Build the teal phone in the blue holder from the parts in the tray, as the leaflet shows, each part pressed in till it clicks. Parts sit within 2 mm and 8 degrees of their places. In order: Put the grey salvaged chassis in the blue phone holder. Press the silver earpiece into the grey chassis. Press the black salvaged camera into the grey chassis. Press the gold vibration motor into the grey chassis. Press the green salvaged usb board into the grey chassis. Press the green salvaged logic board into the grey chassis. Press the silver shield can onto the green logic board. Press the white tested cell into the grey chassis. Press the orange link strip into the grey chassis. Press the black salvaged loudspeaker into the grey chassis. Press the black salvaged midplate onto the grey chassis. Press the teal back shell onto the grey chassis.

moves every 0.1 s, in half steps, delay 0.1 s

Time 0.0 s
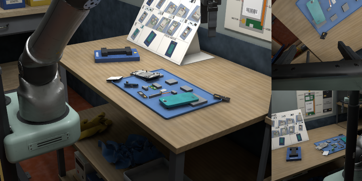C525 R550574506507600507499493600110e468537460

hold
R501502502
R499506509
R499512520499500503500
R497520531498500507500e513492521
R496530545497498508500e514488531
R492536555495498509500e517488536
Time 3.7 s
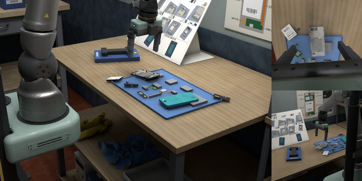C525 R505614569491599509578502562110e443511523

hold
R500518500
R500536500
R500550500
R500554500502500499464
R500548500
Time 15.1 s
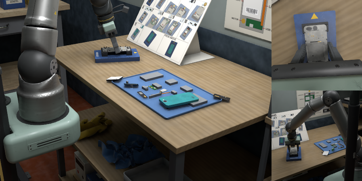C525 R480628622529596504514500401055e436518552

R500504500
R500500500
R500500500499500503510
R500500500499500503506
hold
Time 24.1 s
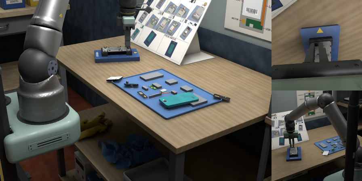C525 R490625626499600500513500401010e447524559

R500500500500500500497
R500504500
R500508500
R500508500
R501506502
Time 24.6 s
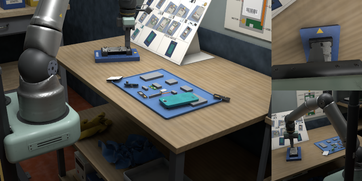C525 R490626626499600500513500401000e447525559

R501506502
R500508500
hold
hold
hold
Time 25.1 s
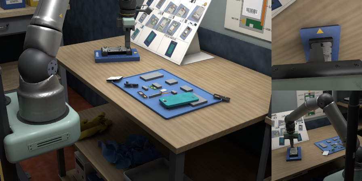C525 R490626626499600500513500401000e447525560

hold
hold
hold
hold
hold
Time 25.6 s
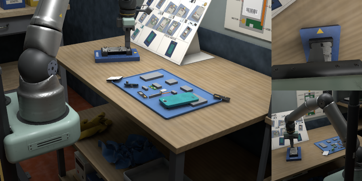C525 R490626626499600500513500401000e447525560

hold
hold
R500488500498498501500
R500468494500494500518
R499462464502480499500
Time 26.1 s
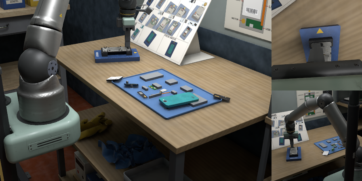C525 R490625626498600500513500401000e447525559

R494472431500464500500
R492486409500450500500
R489494397500436500500
R492498393500428500500
R492500398499426498500
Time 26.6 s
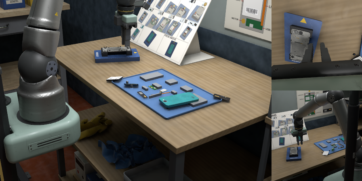C525 R489619607499600500550501414018e443516543

R492500398499426498500
R490502399500426500500
R491514400498430501500
R491528407497436499500
R494542431500448500500
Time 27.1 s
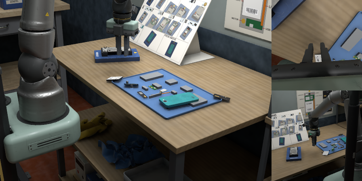C525 R486620578500600500594500467018e435510524

R496552457500464500500
R500550478498478501500
R500538494498490501500
R500520500499496498500
R500506500
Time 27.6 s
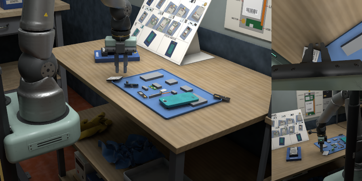C525 R485632567499600500600501497018e437510524

hold
hold
R500508500500502500500
R500516500
R501516502
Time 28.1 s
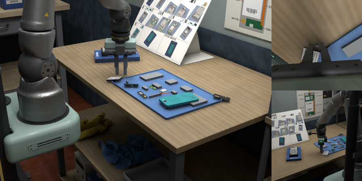C525 R485634567500600500600500497018e438510525

R500512500
R500508500
hold
hold
R500500500500500500496
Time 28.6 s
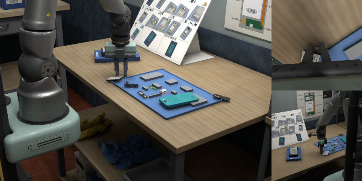C525 R485637567500600500600500497018e440511527

hold
R500500500500500500496
R500500500500500500496
R500500500500500500497
R500500500500500500497
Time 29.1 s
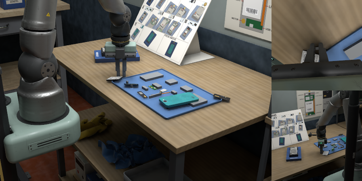C525 R485637567500600500600500497009e440511527

hold
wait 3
R500480500500502500500
R501458502500508500500
R501442513500532500500
R504438526500558500500
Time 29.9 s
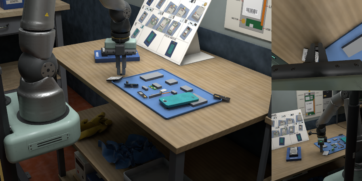C525 R485632567500600500600500494008e437510524

R505448539500572500500
R505462545500576500500
R505478550500576500500
R505488550500576500500
R505494550500576500500
